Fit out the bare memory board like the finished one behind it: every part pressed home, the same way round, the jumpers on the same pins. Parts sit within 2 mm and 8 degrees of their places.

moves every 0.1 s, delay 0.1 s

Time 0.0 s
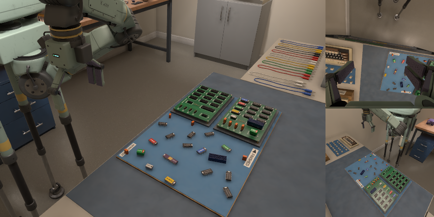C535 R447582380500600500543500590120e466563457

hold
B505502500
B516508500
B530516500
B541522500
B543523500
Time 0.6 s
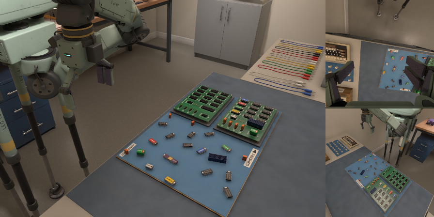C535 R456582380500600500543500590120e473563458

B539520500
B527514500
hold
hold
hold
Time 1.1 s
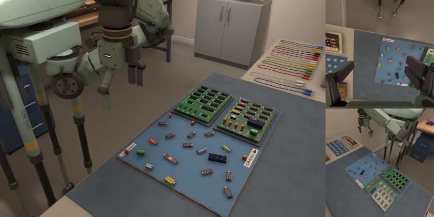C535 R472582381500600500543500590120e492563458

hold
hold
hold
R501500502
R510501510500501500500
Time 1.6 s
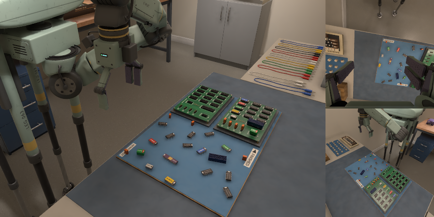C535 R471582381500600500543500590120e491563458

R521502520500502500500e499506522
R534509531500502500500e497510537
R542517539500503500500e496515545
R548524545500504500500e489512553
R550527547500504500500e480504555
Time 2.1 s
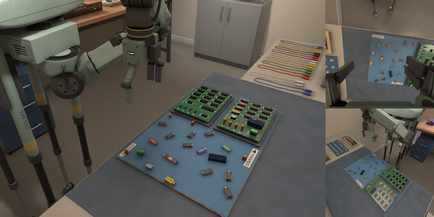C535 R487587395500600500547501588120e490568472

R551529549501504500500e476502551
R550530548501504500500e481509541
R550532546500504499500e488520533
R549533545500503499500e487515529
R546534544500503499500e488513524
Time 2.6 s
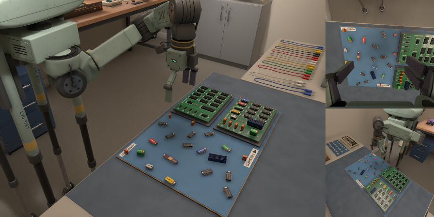C535 R514603420499600500554501584120e481573496

R540531538500503499500e493515517
R531529528500503499500
R522524519
R511513509
hold
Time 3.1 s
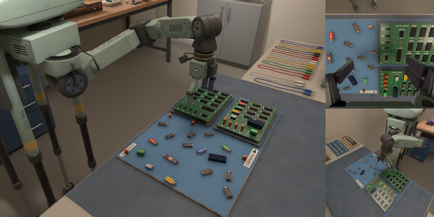C535 R530618436499600499557501582120e478582505

hold
hold
hold
hold
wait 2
R500498486500495500460
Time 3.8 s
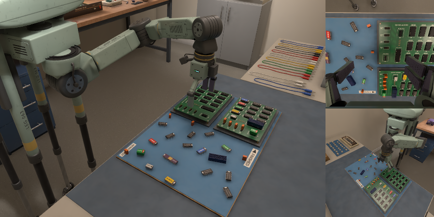C535 R531618436500600500557500582120e478582505

R500496471500489500460
R500500454501482500460
R500506445501478500460
R500511438500475500460
R500514435499474500460
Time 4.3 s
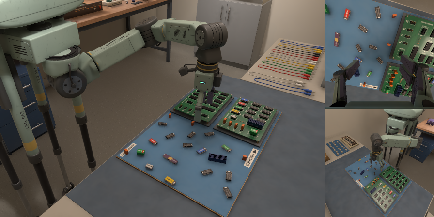C535 R531619416500600501532499595095e485579494

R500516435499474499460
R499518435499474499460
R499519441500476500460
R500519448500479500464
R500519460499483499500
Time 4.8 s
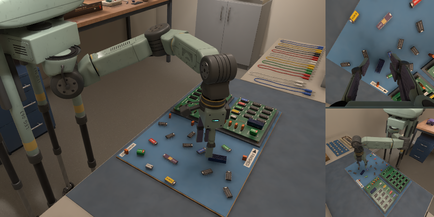C535 R530628383499600501487499599050e496578468

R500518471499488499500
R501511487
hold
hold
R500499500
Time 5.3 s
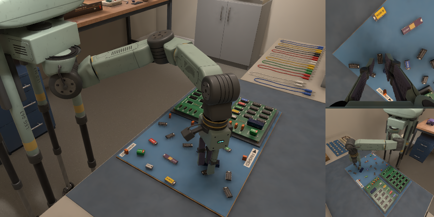C535 R530634373500600500473500596027e498580457

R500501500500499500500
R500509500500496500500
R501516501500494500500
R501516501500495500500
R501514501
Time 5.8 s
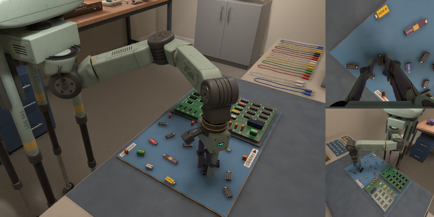C535 R530636373500600500468500595027e499581457

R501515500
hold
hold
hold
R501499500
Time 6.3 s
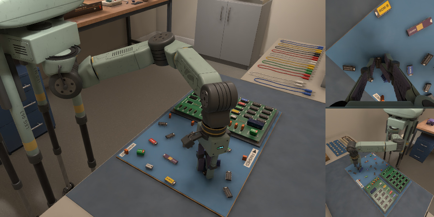C535 R530640373500600501467499594024e499582458

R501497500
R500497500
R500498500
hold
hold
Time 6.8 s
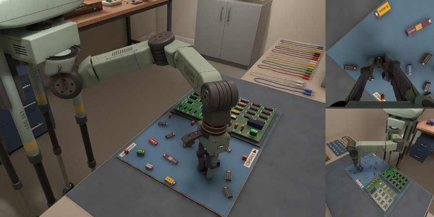C535 R530639373500600500467500594026e499582458

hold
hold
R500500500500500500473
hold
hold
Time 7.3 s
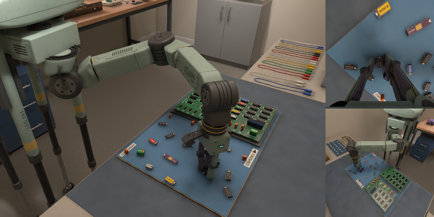C535 R530639373500600500467500594026e499582458

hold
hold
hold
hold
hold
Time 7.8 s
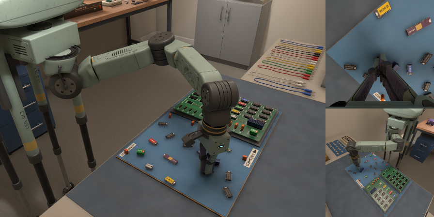C535 R531639373500600500467500594000e499582458

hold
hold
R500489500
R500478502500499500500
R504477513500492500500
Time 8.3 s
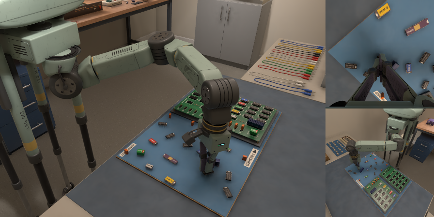C535 R531636373500600500467500594000e499581458

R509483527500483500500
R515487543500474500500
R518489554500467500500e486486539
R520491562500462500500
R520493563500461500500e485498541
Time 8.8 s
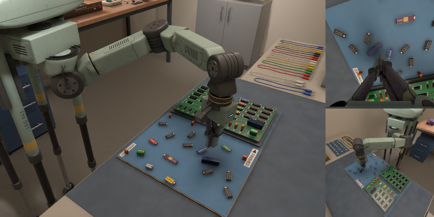C535 R537628393500600500431500573000e494575470

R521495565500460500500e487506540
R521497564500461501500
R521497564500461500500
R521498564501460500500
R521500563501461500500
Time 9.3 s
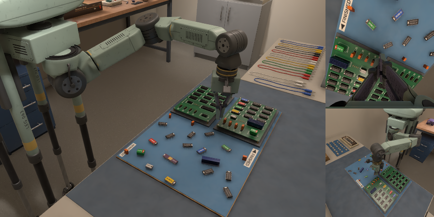C535 R548625427500600499400500509000e486574490

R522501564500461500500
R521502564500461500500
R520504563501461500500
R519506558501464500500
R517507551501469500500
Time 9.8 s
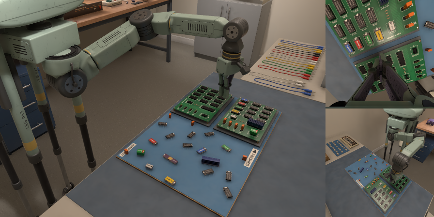C535 R559626460500600500419499441000e479574500

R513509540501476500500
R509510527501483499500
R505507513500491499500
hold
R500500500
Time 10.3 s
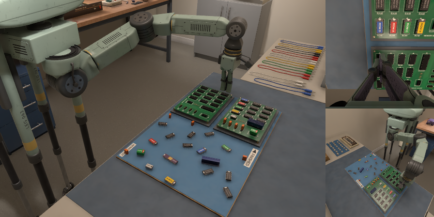C535 R565630476500600499443499418000e479577502

hold
R498499498501500500527
R489495491501499500500
R476491483500496500500
R463491475500494500500e480495518
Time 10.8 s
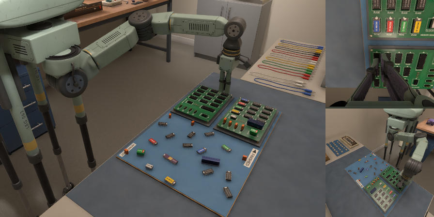C535 R561629473500600500444500417008e477576503

R453494468500492500500e478499521
R448497464499491501500e481504520
R445499462499490501500e482500516
R442502461500490501500e485501513
R443503461500490501500e491506510
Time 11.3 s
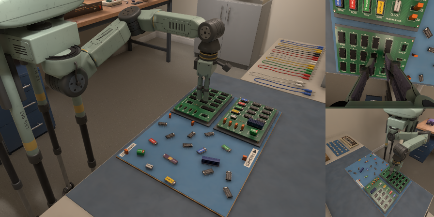C535 R536627456501600500458501409027e467574513

R444505461499490501500e494504507
R444507461499490501500e496499503
R447509463499491501500e503507501
R453510468499492501500e506509499
R465512477499494502500e506504496
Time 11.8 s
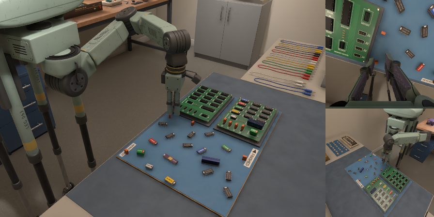C535 R507630436501600500474501404027e464575516

R476512483500496501500e505500496
R487508490500497501500
hold
hold
hold
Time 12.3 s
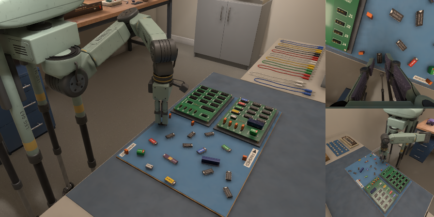C535 R498634430500600500480501402027e466576514

R500509500500497500500
R500517500500495500500
R500516500500496500500
R500511500
R500505500
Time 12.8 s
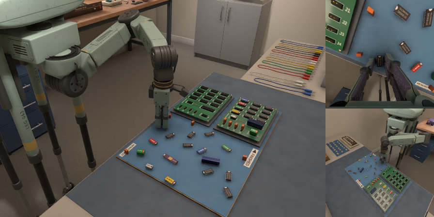C535 R498639430500600500485500401027e466577515

hold
hold
R500499500
R500497500
hold
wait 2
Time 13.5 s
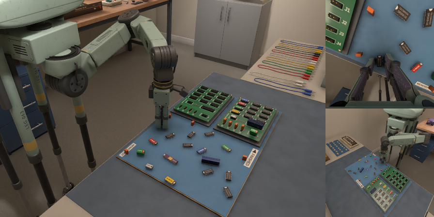C535 R498639430500600500485500401027e466577515

hold
hold
R500500500500500500473
hold
hold
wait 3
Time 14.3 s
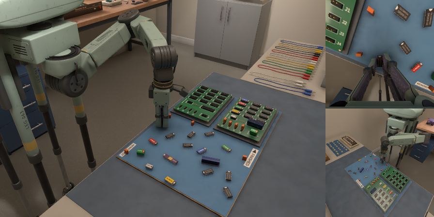C535 R498639430500600500484500401015e466577515

hold
hold
hold
hold
R500488500
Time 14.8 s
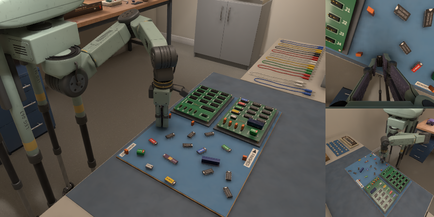C535 R498639430500600500484500401015e466577515

R502477502
R511477508500502500500
R524484516500505500500
R538489526500507500500
R547491533500509500500
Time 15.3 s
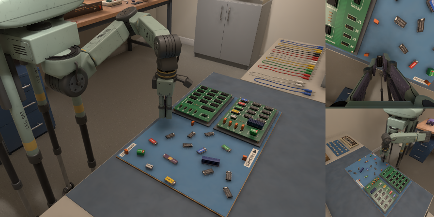C535 R503631434500600500481500402015e464575515

R552493537500510500500
R555494538500511499500
R557496539501512499500
R556498539501512499500
R556500540501511499500
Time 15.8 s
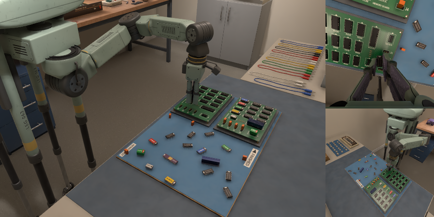C535 R530627452499600499463499407015e467581515

R556502540501511499500
R552504535501510498500
R546506531501509498500
R535508524501507499500
R524509516501505499500
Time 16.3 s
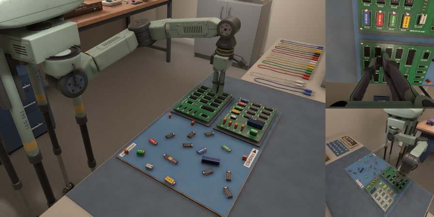C535 R557628472499600500447499415015e477585508

R513507508
R505503503500501499500
hold
R500500499
hold
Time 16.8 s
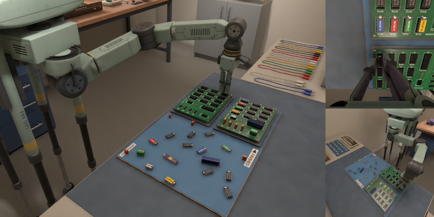C535 R564631476500600500443500418015e480586505

R500503499
R500505499
R500506500
R500505500
R500505500
R501504500
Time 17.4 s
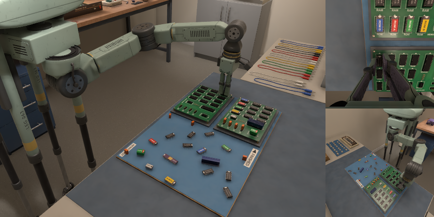C535 R564633476500600500443500418015e480588505

hold
hold
R500505500
R500509500
R500512500
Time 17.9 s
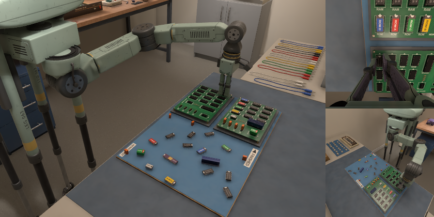C535 R564634476500600500443500418015e480588505

R501515500
hold
hold
R501507500
R501500500
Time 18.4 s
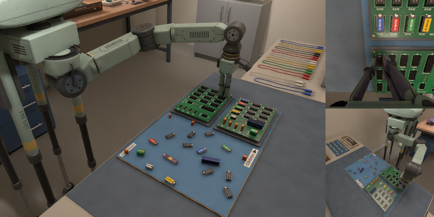C535 R564634476500600500443500418015e480588505

R500499500
hold
hold
R501499499500500500510
R501499499500500500506
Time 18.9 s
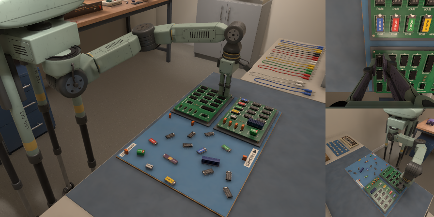C535 R564634476500600500443500418015e480588505

hold
hold
R499494501
R499485501
R496480494500499500506
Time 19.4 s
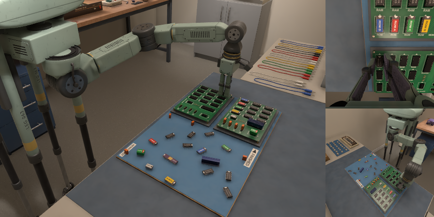C535 R564633476500600500443500418021e480587505

R490483483500497500500
R483489470500494500500
R476494460500491500500
R471497451500489500500
R468498447500488500500
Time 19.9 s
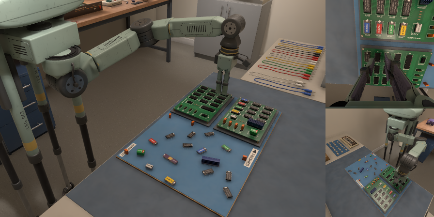C535 R557626465500600500450500414027e479583505

R467500446500488501500
R468502446499488501500e506497492
R468504446499488501500
R467505446499488500500
R467506446500489500500
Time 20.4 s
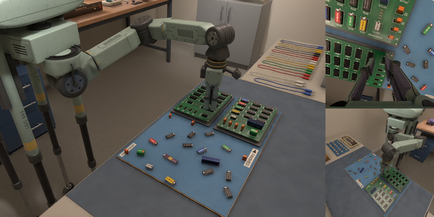C535 R540626437500600500469500405027e480580502

R468507446500489501500
R468509447499489501500
R472511453499489500500
R477512461499491500500
R483512472499494501500
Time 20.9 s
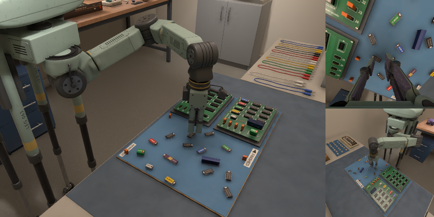C535 R524630410501600501489501401027e486576491

R490509484499496501500
R496505493
R499502498500500500500
hold
hold
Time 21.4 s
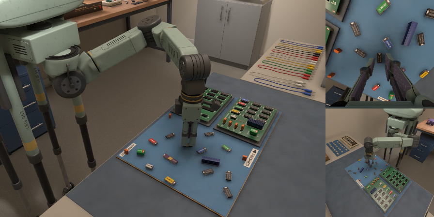C535 R519634402500600500496500400027e488576487

hold
hold
R501500501
hold
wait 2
R500507500
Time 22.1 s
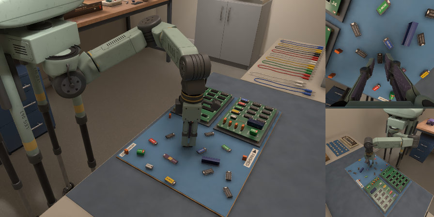C535 R519634402500600500495500400027e488576487

R500513500
R500513500
R500508500
R500504500
hold
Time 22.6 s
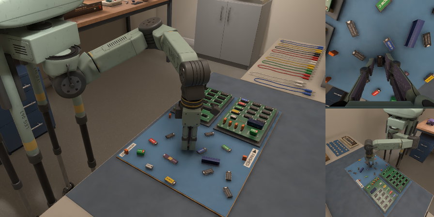C535 R519639402500600500495500400027e489578487

hold
hold
R500500500500500500473
hold
hold
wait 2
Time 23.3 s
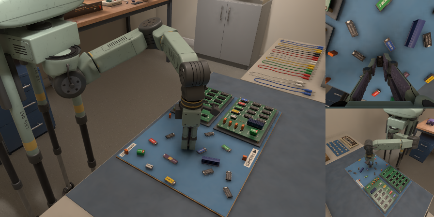C535 R519639402500600500495500400015e489578487

hold
hold
hold
hold
hold
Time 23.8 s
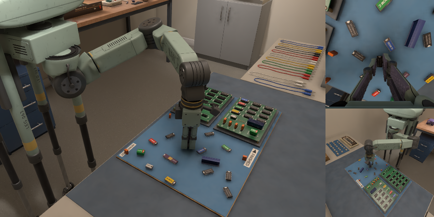C535 R519639402500600500495500400015e489578487

R500489500
R501479502
R507478512500503500500
R514483524500506500500
R523488538500509500500e490507522
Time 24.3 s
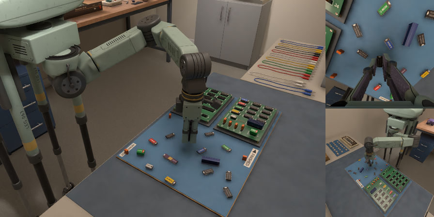C535 R520632404500600500494500400015e487575488

R529490548500511500500
R533492555500513500500
R534494557500514500500
R534496557501514500500
R535498558501514499500
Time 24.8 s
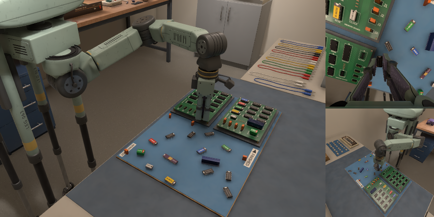C535 R535627428500600499474499404015e481579500

R535500558501514499500
R534502557501514499500
R532504554501513499500
R528506546500511499500
R522508535500509500500
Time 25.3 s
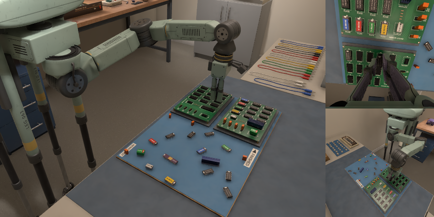C535 R553627458500600500451500413015e478584506

R515509523501506500500
R508507511
R503503503501501499500
hold
hold
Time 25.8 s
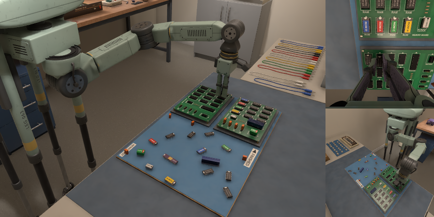C535 R560631469500600500443500418015e479586506

R500503500
R500506500
R500507500
R500505499
R499504499
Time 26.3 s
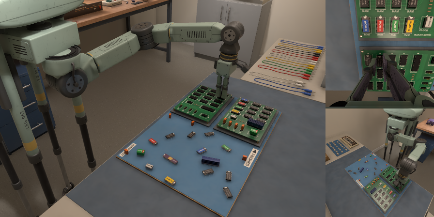C535 R560633469500600500443500418015e479587506

R499503500
R500502500
hold
hold
R500505500
R500509500
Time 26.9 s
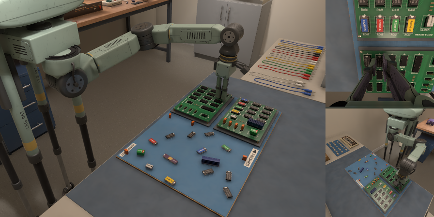C535 R559634469500600500443500418015e479588507

R500512500
R500515500
hold
R501515500
hold
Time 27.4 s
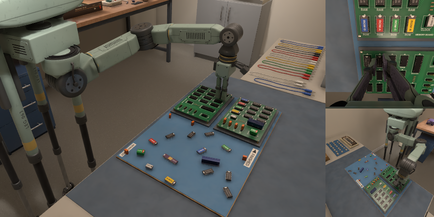C535 R559634469501600500443501418015e479588507

hold
R500507500
R500500500
R500499500
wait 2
R500499500500500500510
